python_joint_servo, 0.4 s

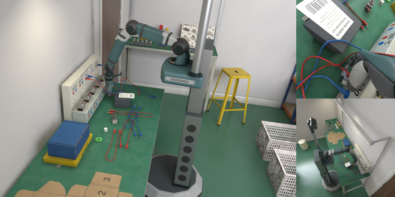R joints 7 71 87 18 -103, 559 -99 837, 11 -60 -79, -5 79 -61, 0, tips 19 36 107, 19 56 108, 7 45 62. Torso joints 830. Base. Camera -49 1718 1824, 15 -87 -47, -97 -21 8
arm.servo_j([0.124, 1.245, 1.515, 0.321, -1.806])
arm.gripper.move(0.000)
arm.move_thumb(0.019, 0.036, 0.107)
arm.move_index(0.019, 0.056, 0.108)
arm.move_middle(0.007, 0.045, 0.062)
torso.move(0.830)
base.move(0.000, 0.000, 0.000)

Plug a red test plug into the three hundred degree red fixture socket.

arm.servo_j([0.123, 1.257, 1.509, 0.312, -1.806])
arm.move_thumb(0.020, 0.050, 0.099)
arm.move_index(0.022, 0.042, 0.100)
arm.move_middle(0.007, 0.046, 0.062)
